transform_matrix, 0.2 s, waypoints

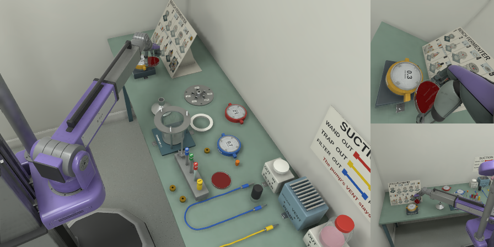R 623 617 922, 0 0 -100, 70 71 0, 81, tips 15 -3 122, 21 91 122, 4 95 123, -12 91 119, -27 87 105. Base. Camera 147 -759 2017, 30 59 -75, 89 -45 0
matrix: -0.709 0.705 0.004 0.623 0.705 0.709 0.000 0.617 -0.003 0.002 -1.000 0.922; gripper: 0.081; thumb: 0.015 -0.003 0.122; index: 0.021 0.091 0.122; middle: 0.004 0.095 0.123; ring: -0.012 0.091 0.119; little: -0.027 0.087 0.105
base: 0.000 0.000 0.000

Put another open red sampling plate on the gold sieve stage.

matrix: -0.710 0.704 0.003 0.602 0.704 0.710 0.004 0.671 0.001 0.005 -1.000 0.922; gripper: 0.066; thumb: 0.015 0.011 0.123; index: 0.021 0.080 0.123; middle: 0.004 0.093 0.123; ring: -0.012 0.090 0.120
